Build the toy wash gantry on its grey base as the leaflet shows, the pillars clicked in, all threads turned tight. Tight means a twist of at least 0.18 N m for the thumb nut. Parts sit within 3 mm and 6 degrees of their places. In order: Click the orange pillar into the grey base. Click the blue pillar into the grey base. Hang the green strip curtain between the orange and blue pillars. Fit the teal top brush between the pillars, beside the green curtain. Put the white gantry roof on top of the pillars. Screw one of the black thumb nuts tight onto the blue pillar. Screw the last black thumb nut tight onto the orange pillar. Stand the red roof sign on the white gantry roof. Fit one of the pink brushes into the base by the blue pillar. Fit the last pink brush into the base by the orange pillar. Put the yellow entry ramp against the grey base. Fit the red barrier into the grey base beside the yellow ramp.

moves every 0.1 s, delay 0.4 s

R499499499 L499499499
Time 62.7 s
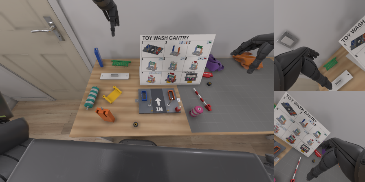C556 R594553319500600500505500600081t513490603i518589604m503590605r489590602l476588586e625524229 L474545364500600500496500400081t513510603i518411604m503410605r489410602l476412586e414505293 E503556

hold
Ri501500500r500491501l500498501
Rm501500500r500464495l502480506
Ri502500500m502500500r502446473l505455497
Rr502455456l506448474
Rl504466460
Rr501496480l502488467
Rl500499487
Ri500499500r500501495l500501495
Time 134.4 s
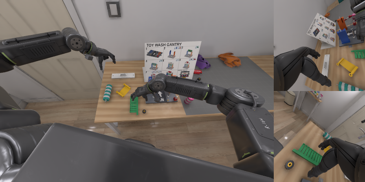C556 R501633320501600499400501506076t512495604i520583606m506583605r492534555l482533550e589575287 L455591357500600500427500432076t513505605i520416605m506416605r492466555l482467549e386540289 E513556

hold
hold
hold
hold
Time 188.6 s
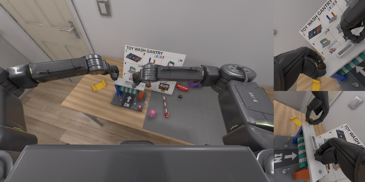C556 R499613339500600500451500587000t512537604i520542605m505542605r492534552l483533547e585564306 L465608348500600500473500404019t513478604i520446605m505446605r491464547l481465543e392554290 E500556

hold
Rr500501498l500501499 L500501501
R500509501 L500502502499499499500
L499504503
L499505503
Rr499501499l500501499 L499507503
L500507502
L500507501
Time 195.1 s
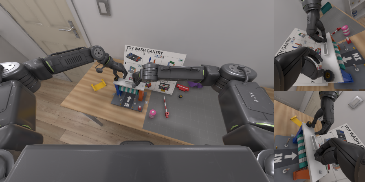C556 R499613338500600500451500587000t513536604i520542605m505541604r492536547l482535543e585563306 L472611351499600500401499485021t510475603i520442605m506441605r491464547l481465543e400556297 E500556

L496501496500491499500t502510502
L495501496499491500500t500511501
L495501497499491500500t498512501
L494501498500491500500t496512501
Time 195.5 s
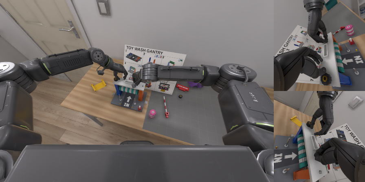C556 R499613338500600500451500587000t513537604i520542605m505541604r492536547l482535543e585563306 L473611349500600500404500474021t517475604i520442605m506441605r491464547l481465543e397555295 E500556

R500510501 L493501499500491500500t495511501
L492500500500491500500t494509500
L492500501500492500500t493507500
L492500502500492500500t493504500
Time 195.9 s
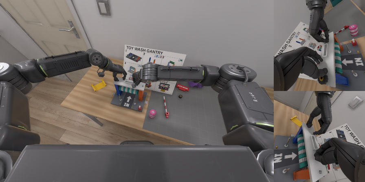C556 R499613338500600500451500587000t513537604i520542605m505541604r492536547l482535543e585563306 L472611348499600500407499464027t519481604i520442605m506441605r491464547l481465543e395554293 E500556

L493501503500492500500t494500500
L493501504500491500500t495498500
L493500504500491500500t497495499
L494500505500491500500t498495499
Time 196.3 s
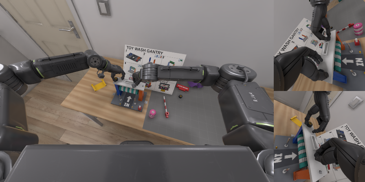C556 R499613339500600500451500587000t512537604i520542605m505541604r492536547l482535543e585563306 L470611348499600500411499455035t515489605i520442605m506441605r491464547l481465543e394553292 E500556

L494500506500492500500t499494499e499496499
L495501506500492500500t500494499e500496500
L496500507500492500500t501494500e500497500
L497501507500491500500t501494500e501499501
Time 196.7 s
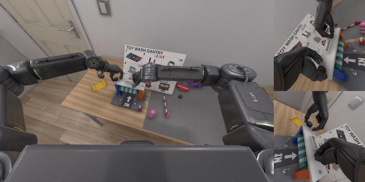C556 R499613339500600500451500587000t512537604i520542605m505541604r492536547l482535543e585563306 L467611349499600500416499446034t511488605i520442605m506441605r491464547l481465543e392553291 E500556

L498500508500491500500t501494500e501499501
L499500509500492500500t500493499e502499502
L500501509500492500500t500493499e503500503
L501501509500492500500t501493499e504500504
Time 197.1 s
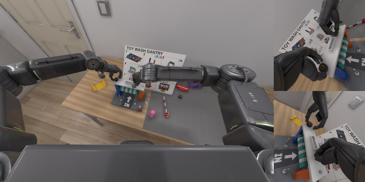C556 R499614339500600500451500587000t512537604i520542605m505541604r492536547l482535543e585564306 L466612351500600500421499438031t511485604i520442605m506441605r491464547l481465543e392553290 E500556

L502501508500491500500t501493499e505499505
L503500507500491500500t502493499
L504500506501491500500t503492499
L505500506501492500500
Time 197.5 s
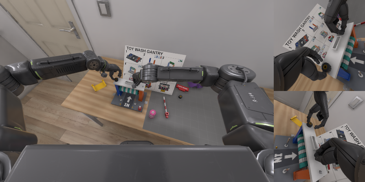C556 R499614339500600500451500587000t512537604i520542604m505541604r492536547l482535543e585564306 L465612353500600499428499430030t511484604i520442605m506441605r491464547l481465543e392553291 E500556

L505500505500492500500t504493499
L506500504500491500500t505495500
L506500503500491500500
L506500501500491500500t505498500
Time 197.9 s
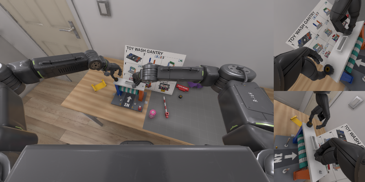C556 R499614339500600500451500587000t512536604i520542604m505541604r492536547l482535543e585564306 L465612355500600500436500423028t510482604i520442605m506441605r491464547l481465543e394552292 E500556

L506501500500491500500t506501500
L506501499500491500500t506503500
L505501498500492500500t505505501
L504501497500492500500t503507501
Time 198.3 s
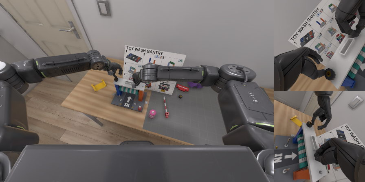C556 R499614339500600500451500587000t512536604i520542604m505541604r492536547l482535543e585564306 L467612357500600500444500417023t511476604i520442605m506441605r491464547l481465543e395552293 E500556

L503501496500492500500t502508502
L503502495500491500500t502509502
L502502494499491500500t501511502
L500502494499491500500t500511501
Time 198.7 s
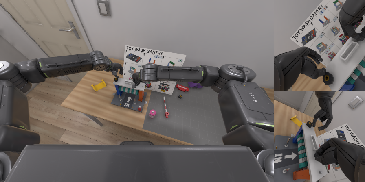C556 R499614338500600500451500587000t512536604i520542604m505541604r492536547l482535543e585564306 L468612356500600500453500412021t515475603i520442605m506441605r491464547l481465543e396553295 E500556

L499502494500491500500t499512501
L498502494500492500500t497512501
L497502494500492501500t495511501e501498501
Lt494510500
